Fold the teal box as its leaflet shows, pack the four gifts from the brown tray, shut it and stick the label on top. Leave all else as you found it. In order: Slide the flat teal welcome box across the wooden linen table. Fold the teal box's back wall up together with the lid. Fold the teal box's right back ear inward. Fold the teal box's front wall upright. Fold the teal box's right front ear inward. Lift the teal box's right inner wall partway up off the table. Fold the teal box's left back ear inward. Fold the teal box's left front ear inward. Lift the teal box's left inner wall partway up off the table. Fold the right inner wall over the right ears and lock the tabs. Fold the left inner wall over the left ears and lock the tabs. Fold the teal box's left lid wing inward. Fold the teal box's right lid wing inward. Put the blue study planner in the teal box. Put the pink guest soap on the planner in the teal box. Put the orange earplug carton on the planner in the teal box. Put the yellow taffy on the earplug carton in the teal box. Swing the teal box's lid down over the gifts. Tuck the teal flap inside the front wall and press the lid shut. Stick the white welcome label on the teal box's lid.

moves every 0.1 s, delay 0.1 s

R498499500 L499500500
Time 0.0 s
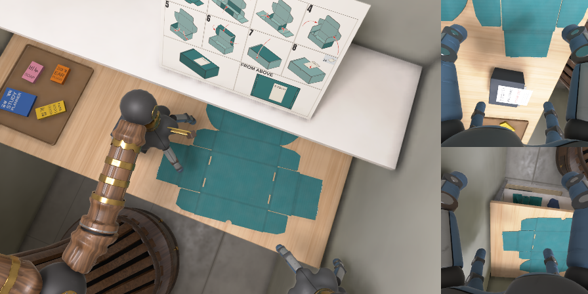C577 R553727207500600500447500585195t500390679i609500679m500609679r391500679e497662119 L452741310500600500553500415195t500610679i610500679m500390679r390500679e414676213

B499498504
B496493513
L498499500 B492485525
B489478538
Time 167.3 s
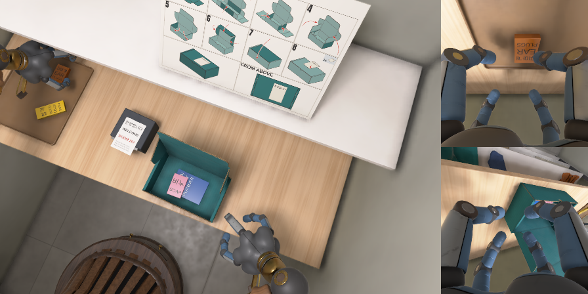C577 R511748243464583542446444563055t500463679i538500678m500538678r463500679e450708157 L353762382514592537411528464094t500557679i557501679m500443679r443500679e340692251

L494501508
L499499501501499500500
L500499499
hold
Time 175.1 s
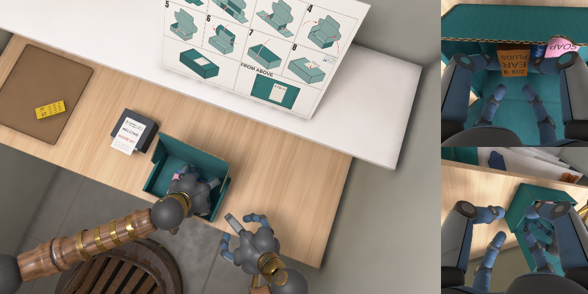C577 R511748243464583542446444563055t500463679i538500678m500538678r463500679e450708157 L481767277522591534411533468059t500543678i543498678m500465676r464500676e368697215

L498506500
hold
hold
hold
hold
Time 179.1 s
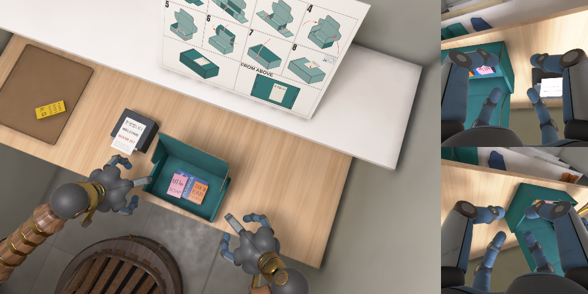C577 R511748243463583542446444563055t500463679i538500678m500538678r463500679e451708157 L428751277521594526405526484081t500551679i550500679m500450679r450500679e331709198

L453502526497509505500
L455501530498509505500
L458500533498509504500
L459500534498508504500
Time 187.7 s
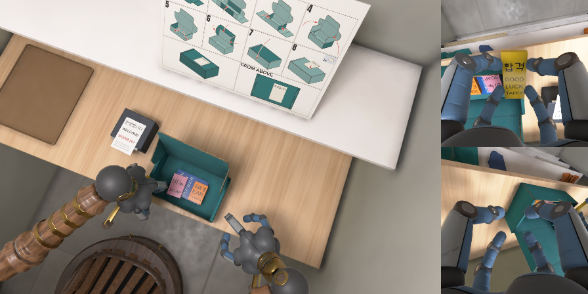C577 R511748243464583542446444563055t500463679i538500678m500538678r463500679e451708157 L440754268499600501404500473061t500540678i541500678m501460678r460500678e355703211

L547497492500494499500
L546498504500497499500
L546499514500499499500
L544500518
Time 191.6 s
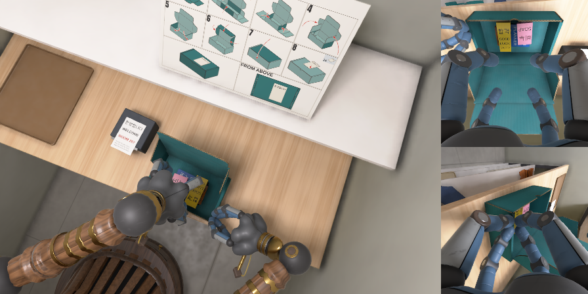C577 R495760250427559536490439579012t500484677i516500677m500515677r485500677e464705161 L467722271514594530408523468081t500551679i551500679m500450678r449500679e370697213

Rt500499501 L520462520513500495500
R498499499r497500501 L519475528511500496500
Rr498500502 L518490534508500496500
Rr499500501 L514503531505500497500
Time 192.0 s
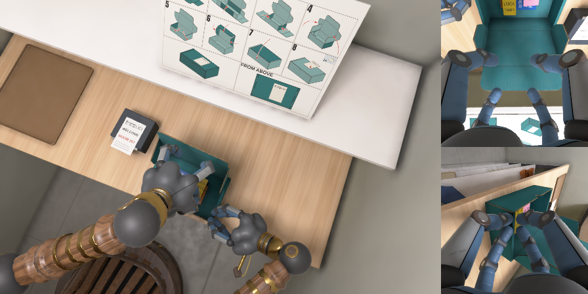C577 R495760250427559536490439579016t500482679i518500678m500518679r482500678e464706161 L476707279520587545410534473081t500551679i551500679m500450678r449500679e376694216

L509510523504500497500
L503515511503500498500
Rr501501500 L499517501502500499500
L498512497502500499500
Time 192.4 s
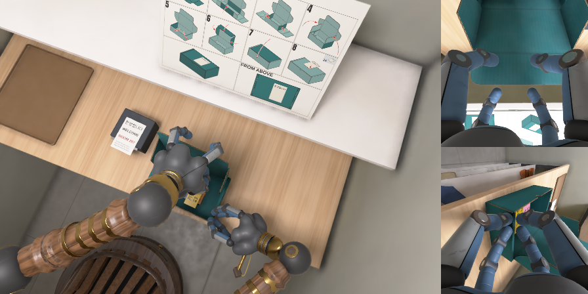C577 R495760250427559536490439579016t500482679i518500678m500518679r481500679e464706161 L482709291522583551412539475081t500550679i551500679m500450678r449500679e377692219

Rr501501499
hold
hold
hold
R499500500 L498500499
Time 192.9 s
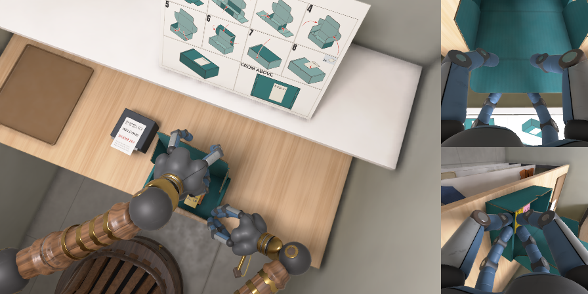C577 R495760250427559536490439579016t500482679i518500678m500518679r482500679e464706161 L482713291523582553412540476081t500550679i551500679m500450678r449500679e375693218

Re505493501 Le501494498
Re505488501 Le500490497
Re505484502 Le498487498
Rr500499500e505483502 L498501500e497486499
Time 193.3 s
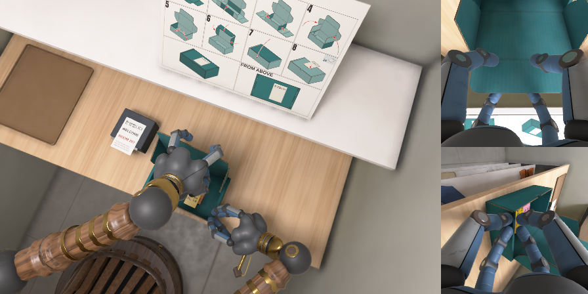C577 R495760250427559536490439579016t500482679i518500678m500518679r482500678e465703161 L482713291523582553412540476081t500550679i551500679m500450678r449500679e375692217

Re506480502 Le497484499
Re507478503 Le497483499
Re507478503 L499499499e497482499
Re507478503 Le497482499
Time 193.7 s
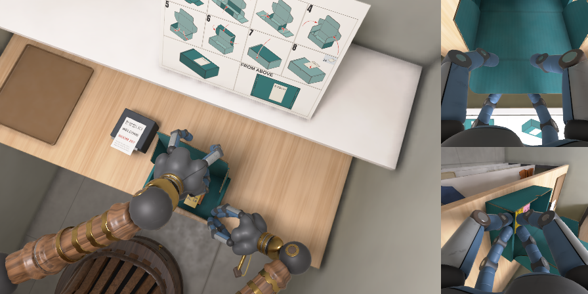C577 R495760250427558536490439579016t500482679i518500678m500518679r482500678e466695162 L481713291523582553412540476081t500550679i551500679m500450678r449500679e373685216

Re507480503 L498499499e498484499
Re506483503 Le498486500
R499498499e506486503 Le499488500
Re505490502 L499498499
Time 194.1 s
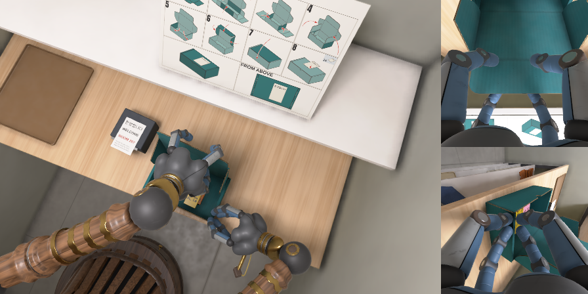C577 R495760250427558536490439579016t500482679i518500678m500518679r482500678e468687163 L482713291523582553412540476081t500550679i551500679m500450678r449500679e371679215

L499498499
hold
hold
hold
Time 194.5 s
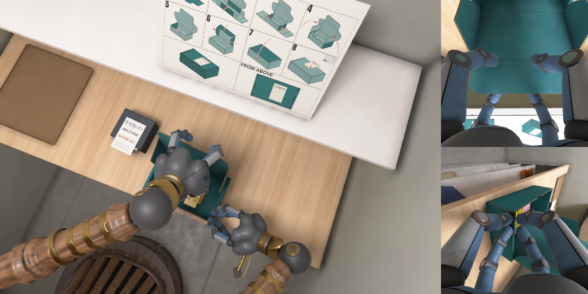C577 R495760250427559536490439579016t500482679i518500678m500518679r482500678e469684163 L482713291523582553412540476081t500550679i551500679m500450678r449500679e371677215

L498498499
R498503500 L497499497
R497508500 L495501493499501499500
R497510500 L493502487500501499500
R497509500 L490503482
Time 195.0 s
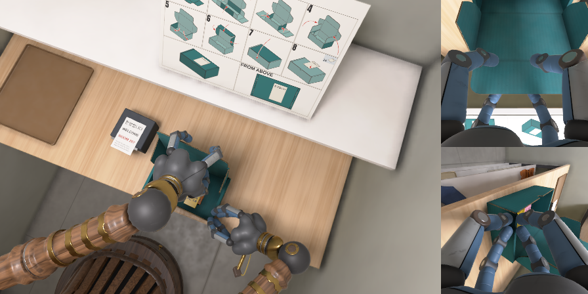C577 R495761250427559536490439579016t500482679i518500678m500518679r482500678e469684164 L481713290523582553412541476081t500550679i551500679m500450678r449500679e369678214

R496507499 L487505475502500499500
Ri497496500m497499500 L484507469503500499500m500500501
Ri496494499m496497499 L483510466503500499500
Rm495497499 L484511467504500498500
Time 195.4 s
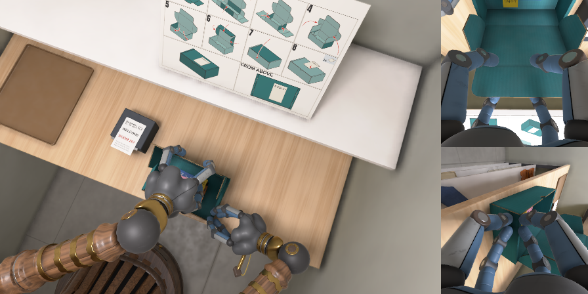C577 R495763250427558536490439578019t500482679i521504679m503521680r482500678e471684164 L476715279525580554412543478082t500550679i551500679m500449679r449500679e362682209

Ri496493499m495496499 L484514468504500498500
Ri495492499m495496499 L485517469504500498500
Ri495491499m494495499 L489514476503500499500r501500499
Ri495490498m494495498 L492510484502500499500m501501499
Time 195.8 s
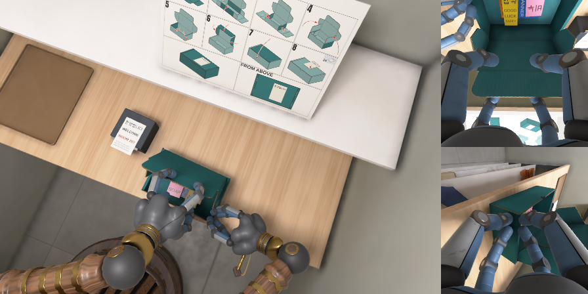C577 R495763250427558536490439578019t500482679i520504679m502521680r482500678e471684164 L470720267527577558413546480082t500550679i551500679m500448679r448500679e350686201

Ri495490498m494495498 L495505492r502501499
Ri495490498m494495498 L498501497
Ri494489498m493495498
Lm501502500
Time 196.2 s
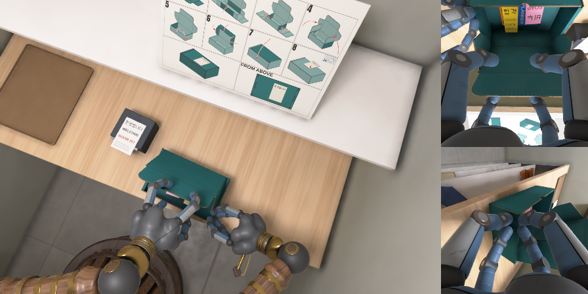C577 R495763250427558536490439578018t500482679i520503679m502520680r482500678e471684164 L468724261528575560414548481082t500550679i551500679m500449679r449500679e347687199

R498504500t500497500i497488498m493497498r497500501
R502494500500499498500t500492500i503488498m492504498r491500501
R507483501502498496500t500487500i511488498m492512498r486500501 L499500498501500500500
R513476507505494493500t500484500i519492498m496521498r482501500 L495505493r501500500
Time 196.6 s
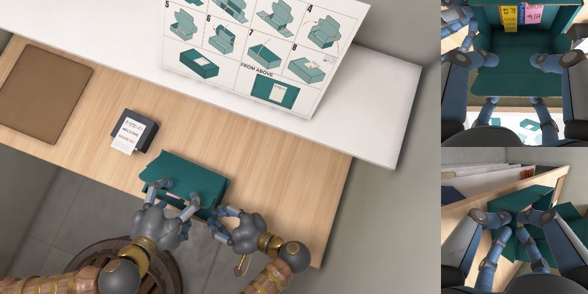C577 R496761251427559535488439578024t500477679i521495678m496520678r477499679e471684164 L468724261528575560414548481082t500550679i551500679m500449679r450500678e347687199

R517474513508490491500t500483500i522503500m503522501r481501500 L491511486501500499500
R518475517509488490500t500482500i521508502m505521502r481500500 L487519480502500499500r500500501
R518476517509488490500t500482500i519508502m505519502r482500500 L486524477503500499500
R519476518509488490500t500482500i518505501m503518501r482500500 L486529477504500499500m500502499
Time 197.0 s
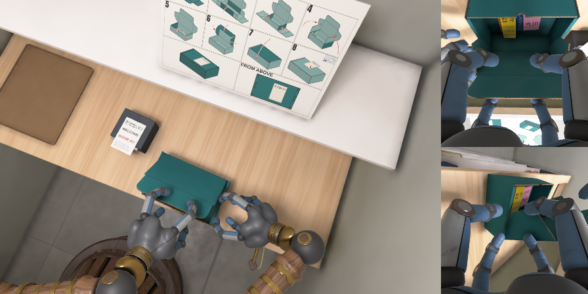C577 R504751257430564532469433567070t500455679i545497678m498545678r455500679e475682166 L465730255529573562415549482082t500550679i551500679m500449679r449500679e343688197

R517476521509488490500t500483500i518502500m501518500r482500500 L488532479504500498500
R512478528509489491500t500484500i517501500m501517500r483500500 L490533481504500498500
R505481535508491492500m500511500 L491533482503500498500
R494487542505495495500 L491535486503501499500m500501500
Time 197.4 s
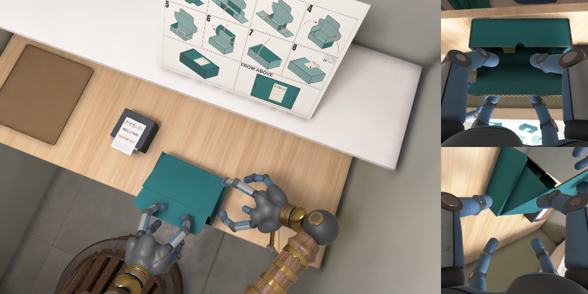C577 R511742268434570529449431551113t500433679i566500679m500566679r435500679e484677172 L461744246530568567416552485081t500550679i551500679m500450678r449500679e336689194

R483492546 L493536489502501499500r500500499
R472498545m500501500 L494537490502500499500
R465502540 L495536491501500499500
R458506530e489501512 L497532494499500500500
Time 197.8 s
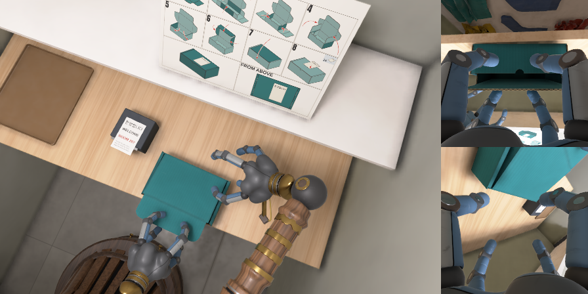C577 R502740287435571528445431547119t500430679i569500679m500569679r431500679e487672183 L458760242531565569417554487081t500550679i551500679m500449679r449500679e334690193

R452508522e484505505 L499526498497500501500m501501500
R449510518e480508503 L500522502496501502500
R452511516e481508504 L500520504495501502500r502501500
R463509513 L499513504495500502500
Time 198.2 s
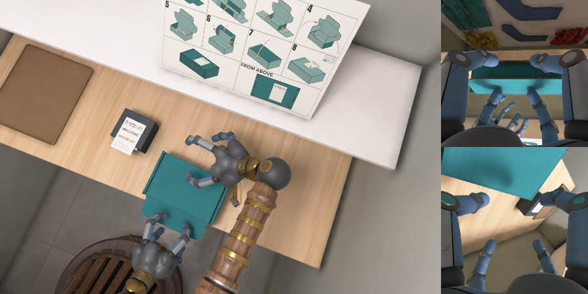C577 R482743297435571529445431547119t500430679i570500679m500569679r431500679e480674186 L458770241531567567416553486083t500550679i551500679m497448679r446497678e338689193

R476505509 L498501501494500502500m503502500r504504500
R488502504 L496485495493500504500r503504500
R495500500 L494473489490500505500r503503500
L492463486488500506500r502502501
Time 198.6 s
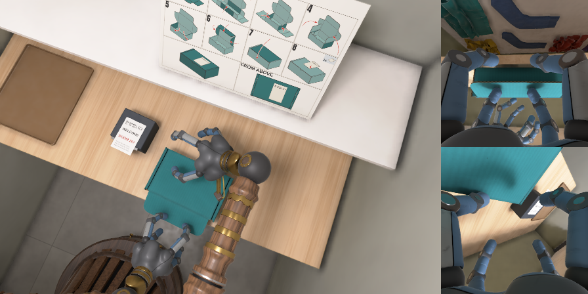C577 R473746301436571529446431548119t500430679i570500679m500569679r431500679e476676187 L458770241529572563415549483081t500550679i551500679m500449679r449500678e338689194

R499499499 L490458485486500507500
R502500505 L488458486484500507500m499499500r500500501
R504502510 L488459490483500508500r500499500
R504507510 L490458498483500508500r499499499
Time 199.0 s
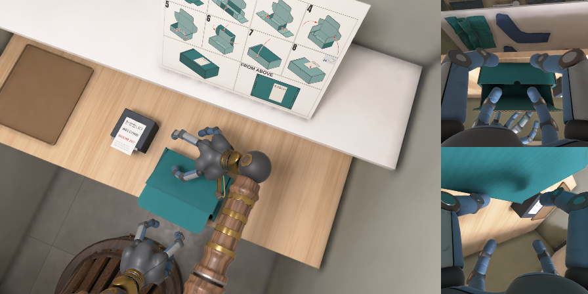C577 R474746302435571529446431547119t500431679i570500679m500569679r431500679e476675188 L453752233521587544410535473081t500550679i551500679m501450679r450501680e334689193

R502510506 L492457506484500508500r499499499
R501507502 L495464509487500507500
R499501499500500499500 L497474508491500505500
R498498498 L498485504495500503500
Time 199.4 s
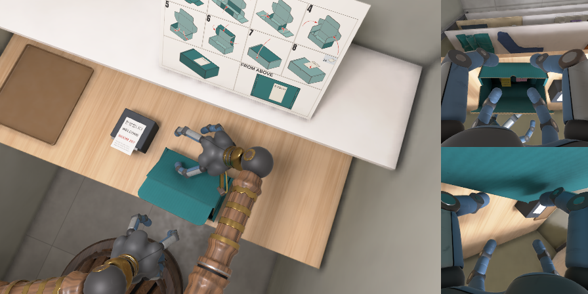C577 R475750305435570529446431547119t500430679i570500679m500569679r431500679e478673192 L450737235512596525407520468082t500550679i551500679m500449679r450500679e340688197

hold
hold
hold
R501500496 L503495505499500500500
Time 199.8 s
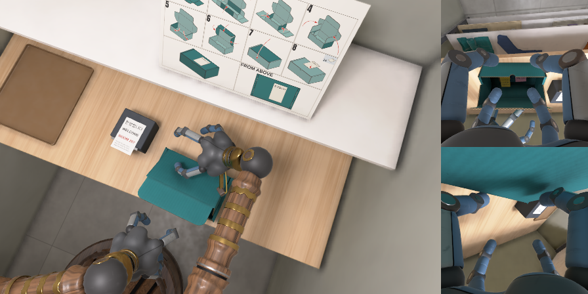C577 R475749304436571529445431547119t500430679i570500679m500569679r431500679e478673192 L450735235510597522407517467082t500550679i551500679m500449679r450500679e343688199

R503500493 L507491511497500501500
R502500494 L510490515496500502500
L511492516496500502500
R499499499 L508500513
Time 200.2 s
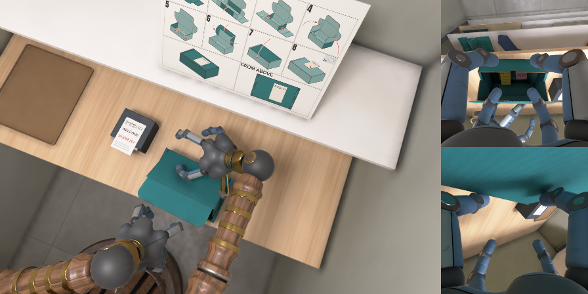C577 R476750303436571529445431547119t500430679i570500679m500569679r431500679e478673191 L454732240508598517407514466082t500550679i551500679m500449679r450500679e348686201

L504510508500500500500
L500518503502500499500
L498522500503500498500
L497525498503500498500m497497501r498497501
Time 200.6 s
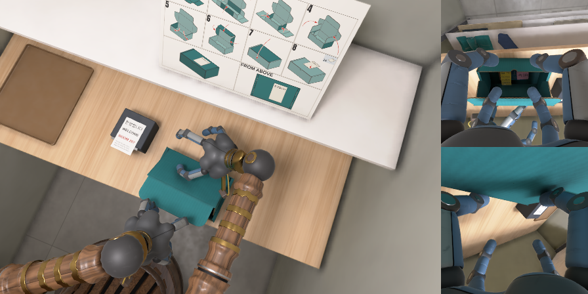C577 R477750303436571529445431547120t500430679i570500679m500569679r431500679e478673191 L456737243508598518407514467079t500550679i551500679m503452678r451502678e351686203

L498525500503500498500m496496501r497496501
Rt500501499 L500526504r496496502
L502524507m495495502r496495502
L504521510m495495502
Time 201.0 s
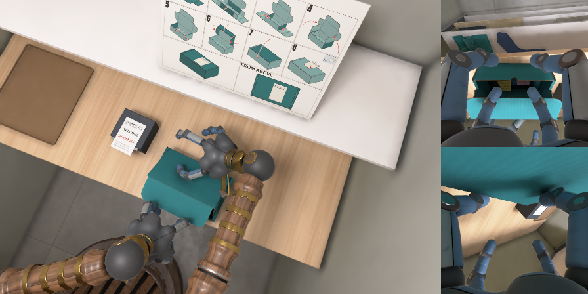C577 R477750303436571530445431546120t500430679i570500679m500569679r431500679e478673191 L456748243510597521407517467079t500550679i551500679m502451678r450502679e348687202

L504519511r497496500
L504517511499500500500m496496501
L504515510
R497499496502498499500 L503513509498500500500
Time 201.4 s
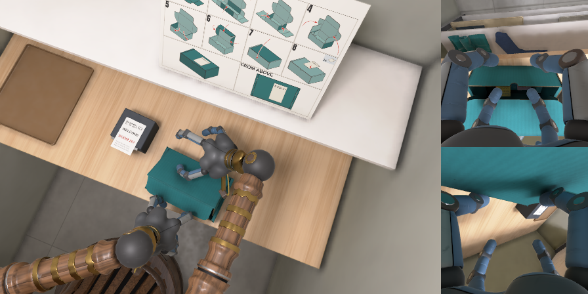C577 R477750303436571529445431546119t500430678i570500679m500569679r431500679e478673191 L458756248510597520407516467082t500550679i551500679m499449680r448498679e350686203

R495500495506494497500 L502510507m498497500
R492502494507491496500t500500501 L501505504499499500500m499498500r500501500
R490504493508490496500
R489507493509490496500i502497500 L499499501m499498500r501501500
